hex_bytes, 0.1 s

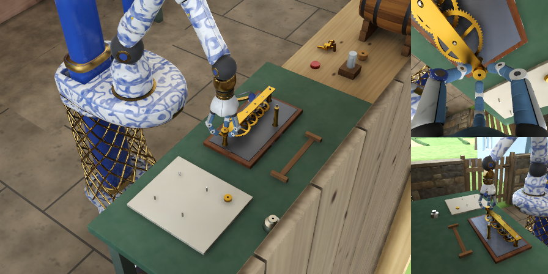R 19 1186 1232, -1 100 -1, -23 -1 -97, 36, tips 0 -25 147, 22 13 147, -25 14 147. Base. Camera 2094, -3 70 71, 100 4 0

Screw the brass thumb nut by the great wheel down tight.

800800800800800800D158008008007FD7F28018157F47FA800800800
